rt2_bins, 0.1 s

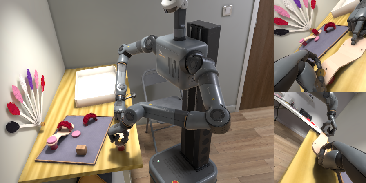R 421 -58 -9, 18 31 -93, 49 79 36, 0, tips 35 77 94, 30 110 121, 6 40 65, -13 38 59. L 516 149 53, -1 2 -100, -75 67 2, 9, tips 18 -27 108, 25 -62 109, 6 -44 68, -13 -41 60. Base. Camera 746 965 815, -35 -80 -50, -90 44 -8

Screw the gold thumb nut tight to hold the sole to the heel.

0 128 128 128 128 128 128 255 128 128 128 128 128 128 128 128 128 128 128 128 128 127 128 128 128 91 255 128 128 128 128 128 128 128 128 127 128 128 128 128 128 128
